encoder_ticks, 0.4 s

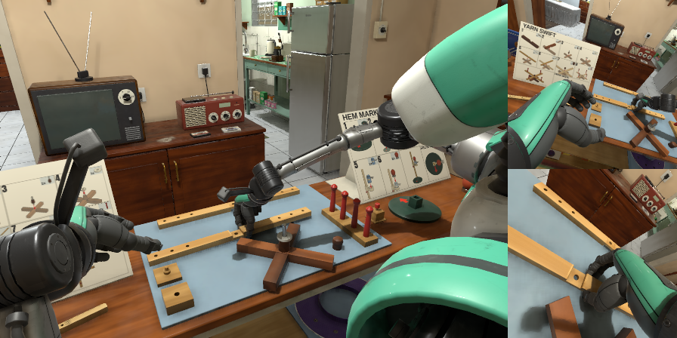R joints 108 31 -113 91 56 -70 96, 611 -128 28, 0 -1 -100, 92 -40 1, 24, tips 15 28 124, 25 67 125, 7 67 125, -10 42 56, -22 41 51. L joints 29 42 27 125 84 -92 51, 442 262 285, 7 -79 -61, -100 -9 0, 48, tips 15 -15 124, 21 -78 125, 4 -78 125, -12 -79 122, -27 -81 109. Torso joints 189. Base. Camera 62 443 552, 61 -68 -40, -75 -66 -2
3275,2396,764,3085,2689,1247,3135,24,15,28,124,25,67,125,7,67,125,-10,42,56,-22,41,51,2372,2528,2356,3465,3007,999,2626,48,15,-15,124,21,-78,125,4,-78,125,-12,-79,122,-27,-81,109,189,0,0,2048

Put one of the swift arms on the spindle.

3345,2438,777,3149,2738,1229,3077,9,20,66,106,21,45,117,6,47,116,-10,42,56,-21,41,52,2371,2528,2356,3466,3006,999,2626,48,15,-15,124,21,-78,125,4,-78,125,-12,-78,122,-27,-81,109,190,0,0,2048
